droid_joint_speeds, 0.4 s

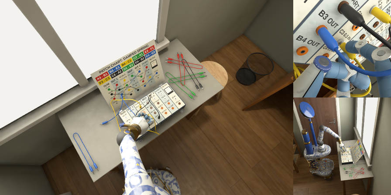R joints 20 9 5 124 -61 38 100, 458 -243 74, 24 -60 -76, 29 -70 65, 20, tips 0 28 102, 12 8 146, -8 8 145. Torso joints 330. Base. Camera 264 -94 995, 30 -22 -93, -58 -82 1

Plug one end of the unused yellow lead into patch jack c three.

[0.00, 0.00, 0.00, 0.00, 0.00, 0.00, 0.00, 0.78, 0.000, 0.000, 0.000, 0.059, 0.018, 0.025, -0.070, 0.025, 0.018, 0.000, 0.000, 0.000, 0.000]
